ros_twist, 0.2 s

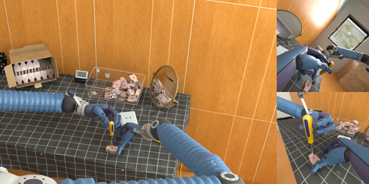R 676 -294 627, -31 56 -77, 88 47 -1, 37, tips 15 4 144, 15 78 142, 6 35 80, -9 31 70. L 668 -269 742, -78 -62 -1, -62 78 -3, 13, tips 17 -27 145, 24 -55 142, 7 -55 142, -9 -29 61. Camera -521 -616 1936, 76 15 -64, 22 -97 3

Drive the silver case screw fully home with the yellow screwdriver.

right_twist: {linear: {x: 0.000, y: -0.001, z: 0.000}, angular: {x: 0.00, y: 0.00, z: 0.00}}
right_gripper: {position: 0.037}
right_thumb: {thumb_x: 0.000, thumb_y: 0.000, thumb_z: 0.000}
right_index: {index_x: 0.000, index_y: 0.000, index_z: 0.000}
right_middle: {middle_x: 0.000, middle_y: 0.000, middle_z: 0.000}
right_ring: {ring_x: 0.000, ring_y: 0.000, ring_z: 0.000}
left_twist: {linear: {x: -0.001, y: -0.006, z: 0.006}, angular: {x: 0.02, y: 0.02, z: 0.45}}
left_gripper: {position: 0.000}
left_thumb: {thumb_x: 0.000, thumb_y: 0.000, thumb_z: 0.000}
left_index: {index_x: 0.000, index_y: 0.000, index_z: 0.000}
left_middle: {middle_x: 0.000, middle_y: 0.000, middle_z: 0.000}
left_ring: {ring_x: 0.000, ring_y: 0.000, ring_z: 0.000}
